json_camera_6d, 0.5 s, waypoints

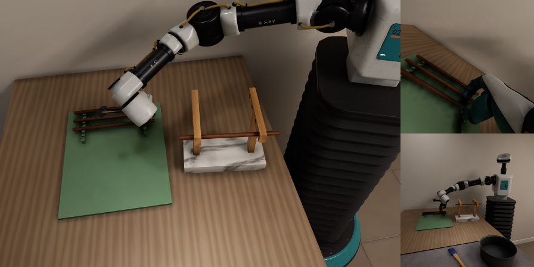R -214 -57 1165, -12 49 86, -15 -87 47, 25, tips 15 27 124, 23 67 125, 6 67 125, -10 40 66, -21 39 59. Base. Camera 924, 1 -64 -77
{"arm": {"position": [-0.214, -0.057, 1.165], "rotation": [-0.981, 0.074, -0.181, -0.152, -0.868, 0.472], "gripper": 0.025, "thumb": [0.015, 0.027, 0.124], "index": [0.023, 0.067, 0.125], "middle": [0.006, 0.067, 0.125], "ring": [-0.010, 0.040, 0.066], "little": [-0.021, 0.039, 0.059]}, "base": [0.000, 0.000, 0.000]}

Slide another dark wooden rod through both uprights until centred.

{"arm": {"position": [-0.213, -0.038, 1.189], "rotation": [-0.981, 0.074, -0.181, -0.153, -0.868, 0.472], "gripper": 0.025, "thumb": [0.015, 0.027, 0.124], "index": [0.023, 0.067, 0.125], "middle": [0.005, 0.066, 0.125], "ring": [-0.010, 0.040, 0.066], "little": [-0.021, 0.039, 0.060]}, "base": [0.000, 0.000, 0.000]}
